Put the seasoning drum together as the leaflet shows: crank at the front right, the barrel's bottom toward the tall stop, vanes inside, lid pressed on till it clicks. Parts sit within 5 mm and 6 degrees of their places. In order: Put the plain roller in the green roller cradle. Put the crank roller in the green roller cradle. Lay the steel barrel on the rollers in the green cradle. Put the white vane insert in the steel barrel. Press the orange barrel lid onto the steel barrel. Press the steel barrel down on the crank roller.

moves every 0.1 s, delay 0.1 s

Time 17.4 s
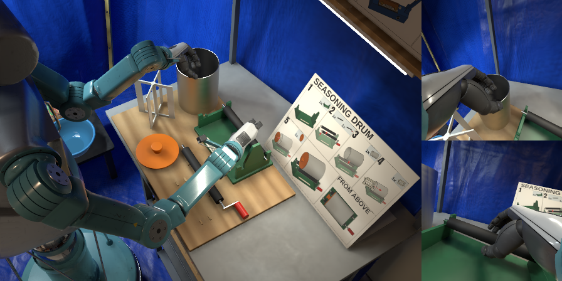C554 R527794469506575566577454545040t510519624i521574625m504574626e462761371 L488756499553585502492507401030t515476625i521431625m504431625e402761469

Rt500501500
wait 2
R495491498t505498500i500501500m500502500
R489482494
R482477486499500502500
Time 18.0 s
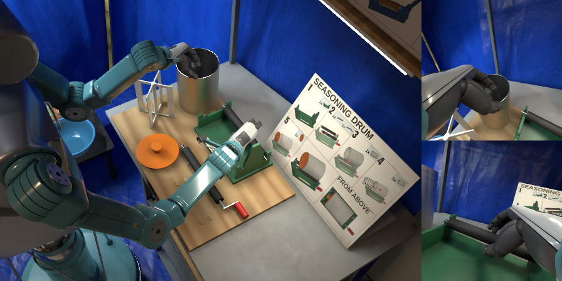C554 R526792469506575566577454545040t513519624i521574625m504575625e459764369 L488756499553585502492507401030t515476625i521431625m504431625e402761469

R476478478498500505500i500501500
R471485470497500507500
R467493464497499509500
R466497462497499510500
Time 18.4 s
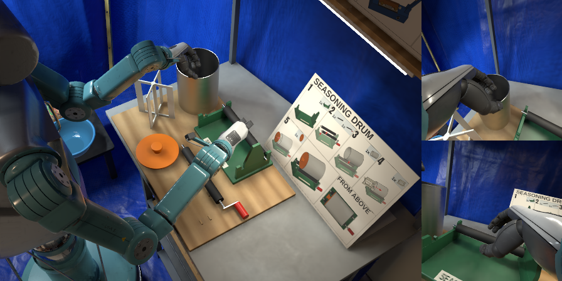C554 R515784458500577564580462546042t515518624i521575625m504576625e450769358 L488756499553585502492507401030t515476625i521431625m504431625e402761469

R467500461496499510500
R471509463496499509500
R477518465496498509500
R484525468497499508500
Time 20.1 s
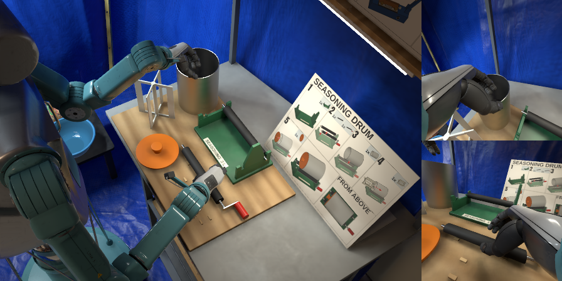C554 R497803432481580557585485550036t515522624i521573625m504574625e440770336 L488756499553585502492507401030t515476625i521431625m504431625e402761469

R500510500t500501500i500498500m500499500
R500505500t500496500i500502500
Rt499493501
hold
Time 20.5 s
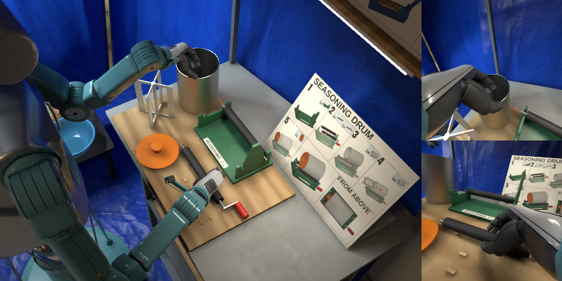C554 R497806432481580557585485550035t515522624i521572625m504572625e440770336 L488756499553585502492507401030t515476625i521431625m504431625e402761469

Rt500499500
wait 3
R501499500
hold
hold
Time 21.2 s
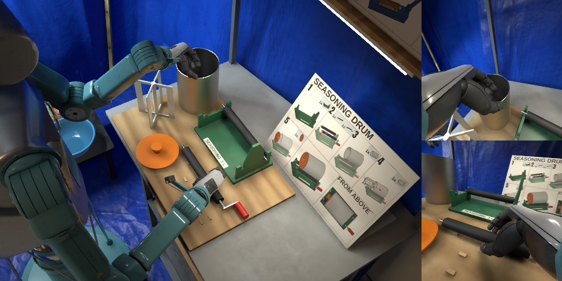C554 R497805432481580557585485550036t515521624i521573625m504573625e440770336 L488756499553585502492507401030t515476625i521431625m504431625e402761469

hold
Rt500504500i500496500m500495500
hold
Ri500496500m500495500
Rt500503500i500496500m500495500
Rt500503500i500496500m500495500
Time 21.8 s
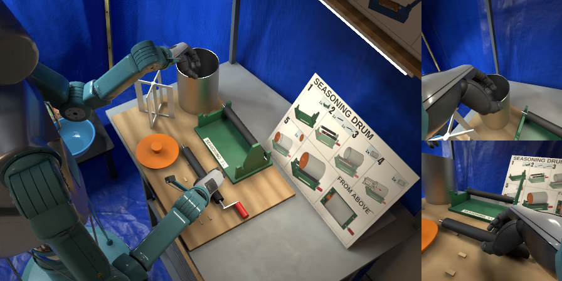C554 R497805432481580557585485550028t515525624i521568625m504568625e440770336 L488756499553585502492507401030t515476625i521431625m504431625e402761469

Ri500496500m500495500
Rt500498500i500495500m500500499
Rt500501500i500499500m500499499
Rt501513497i500493498m500495498
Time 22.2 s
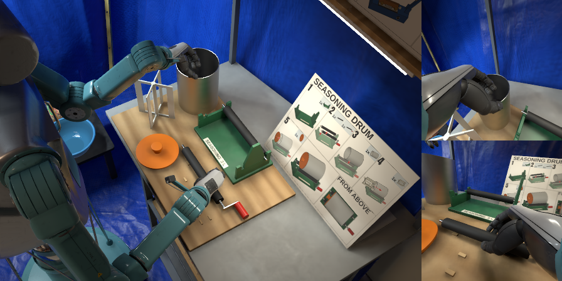C554 R497805432481580557585485550025t515525624i521565626m504565625e440770336 L488756499553585502492507401030t515476625i521431625m504431625e402761469

Rt502525492i499487495m500491497
Rt503532488i499481492m500488496
hold
Ri500481493
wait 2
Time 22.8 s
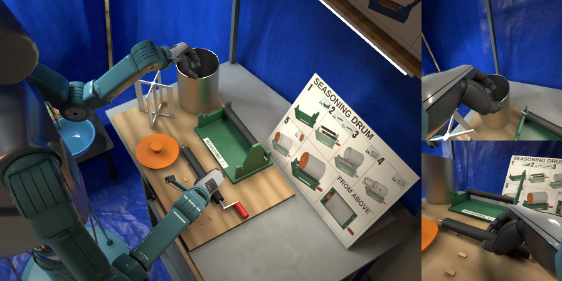C554 R497805432481580557585485550021t515528624i522563625m504564625e440770336 L488756499553585502492507401030t515476625i521431625m504431625e402761469

hold
R500492501
R499484502501500500500
R499473508502500499500
R499465514502499497500
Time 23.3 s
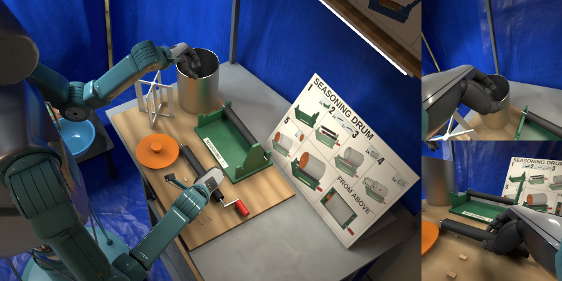C554 R497801433481580557585485550021t515528624i522563625m504564625e440770337 L488756499553585502492507401030t515476625i521431625m504431625e402761469

R499462522504498496500
R501465528505497496500
R511473531505498496500
R523482529504499495500
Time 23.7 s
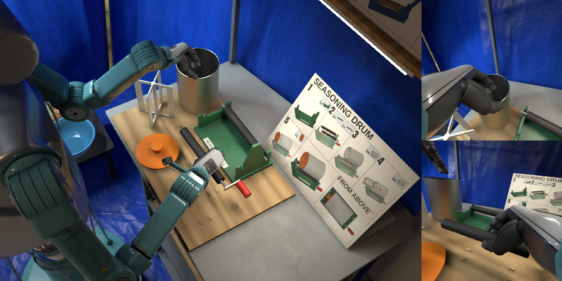C554 R498786443483577561583477551021t515528624i522563625m504564625e445770345 L488756499553585502492507401030t515476625i521431625m504431625e402761469

R529491525503499495500
R530496520503500496500
R521498513
R511499506501500498500
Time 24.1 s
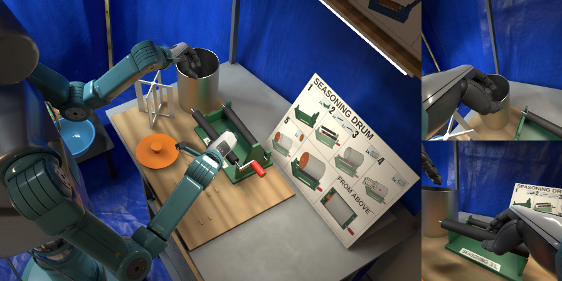C554 R510783453487575564581470551021t515528624i522563625m504564625e453768354 L488756499553585502492507401030t515476625i521431625m504431625e402761469

hold
hold
hold
R500499500
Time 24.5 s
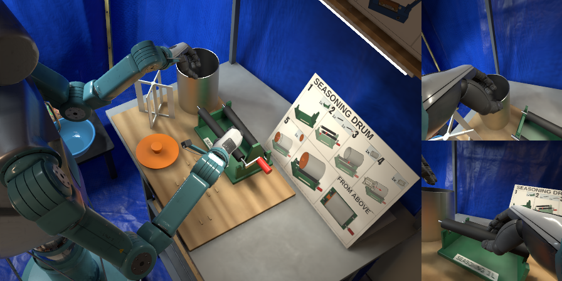C554 R511783454488575565580469551021t515528624i522563625m504564625e454767354 L488756499553585502492507401030t515476625i521431625m504431625e402761469

hold
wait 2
R501502501499503500500t504530488m501488495
R503506503499505500500
R503511504499504499500
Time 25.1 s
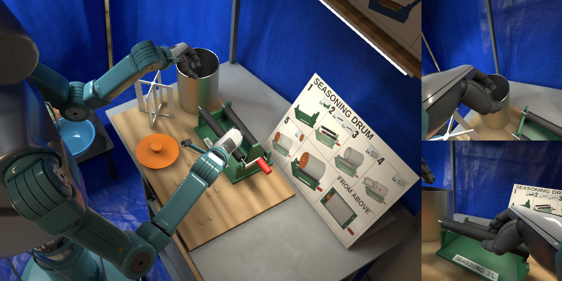C554 R512784455491576565582469548021t515528624i522563625m504564625e452768356 L488756499553585502492507401030t515476625i521431625m504431625e402761469

R502514503499503499500
R501516501
R501516500
R501514500
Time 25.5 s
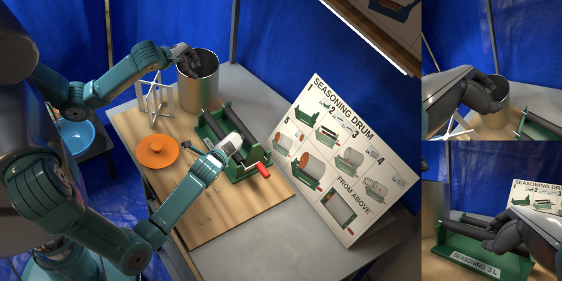C554 R513791455493576564583469546021t515528624i522563625m504564625e451769357 L488756499553585502492507401030t515476625i521431625m504431625e402761469

R500510500
R500506500
R500503500
hold
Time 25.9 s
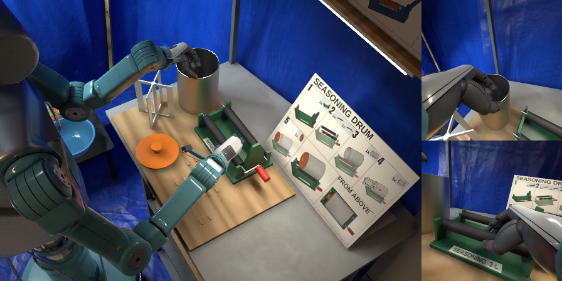C554 R513794456493576564583469546021t515528624i522563625m504564625e450769357 L488756499553585502492507401030t515476625i521431625m504431625e402761469

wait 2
R500501500t502516496i498490497m500494498 L500506500t500495500i500505500m500505500
Rt499500500i500499500m500499500 L500512500e494504505
Rt500499500i500501500m500501500 L500518500t500498500i500501500m500501500e490506512
Rt500499500i501501500m500502500 L501523499t500492498i500503499m500502499e488507514
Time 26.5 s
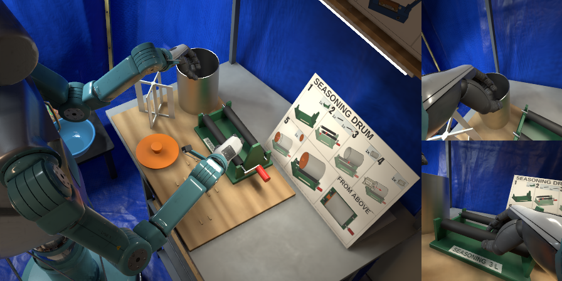C554 R513794456493576564583469546023t515526624i522564625m504565626e451769357 L488759499553585502492507401022t515472625i521435625m504435625e400763472

Rt500499500i500502500m500502500 L500526499t500499500i500501500m500501500e488506514
Rt500498500i500502500m500503500 L500526500500500500500t500496499i500503500m500502500e488505515
Rt500492500i500509500m500508500 L500524501t500494498i500505499m500503499e489504515
Rt500491500i499511500m500509499 L500521500t500501500i500499500m500499500e491502514
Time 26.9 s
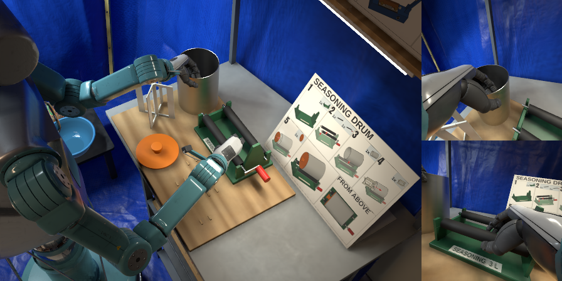C554 R513794455493576564583469546028t515525624i522567625m504568626e450770357 L488770499553585502493507401017t515469624i521437625m504436625e395765478

Rt500494500i499508500 L500514500t500503501i500498500m500499500e494500511
Ri499503500 L500507500i500497501e497499508
Le499500505
hold
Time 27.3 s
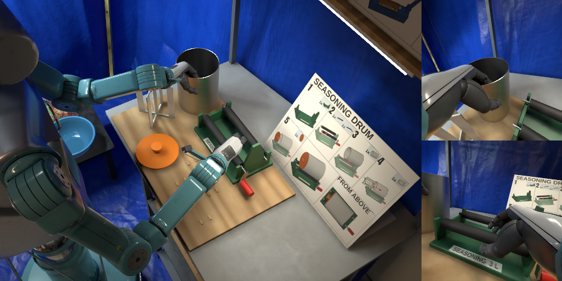C554 R513794456493576564583469546044t515517624i521576625m504576625e450770357 L488776499553585502492507401019t515470624i521436625m504436625e393765481

L500500500
hold
hold
hold
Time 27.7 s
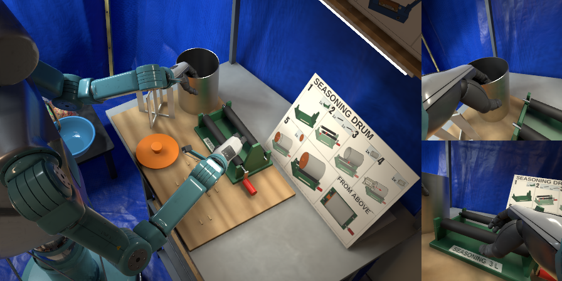C554 R513794456493576564583469546044t515517624i521576625m504576625e450770357 L488776499553585502492507401019t515470624i521436625m504436625e393765481

Lt500496500i500504500m500503500
Lt500495500i500505500m500504500
Lt500495500i500505500m500504500
Lt500496500i500506500m500504500
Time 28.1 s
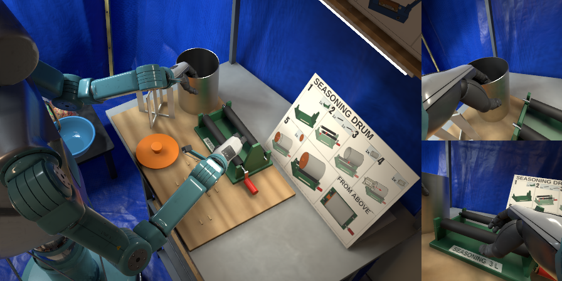C554 R513794456493576564583469546044t515517624i521576625m504576625e450770357 L488776499553585502492507401013t515467624i521439626m504439625e393765481

Lt500496500i500506500m500504500
Lt500496500i500506500m500504500
Lt500496500i500502499m500504500
Lt500496500i500501499m500504500
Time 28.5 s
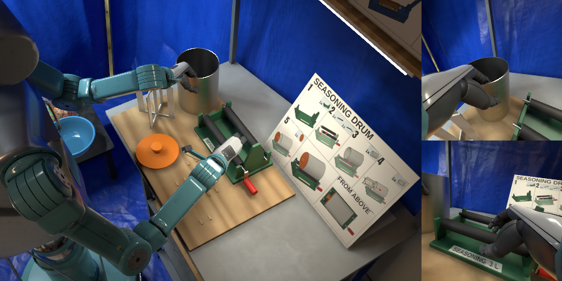C554 R513794456493576564583469546044t515517624i521576625m504576625e450770357 L488776499553585502492507401003t515462624i521444626m504443625e393765481

Lt500496500m500505500
Lt500499500i500503500m500500499
Lt501487495i499511497m500504498
Lt503476488i498518492m500507495
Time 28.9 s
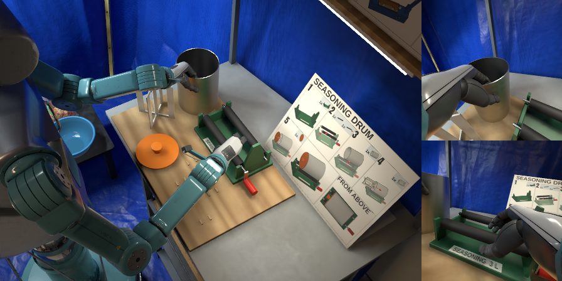C554 R513794456493576564583469546044t515517624i521576625m504576625e450770357 L488776499553585502492507401000t516460625i521445626m504445625e393765481

Lt504470484i498522489m501510495
Lm501510495
Li501521490m501510495
Lt503471485
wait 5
L500499500
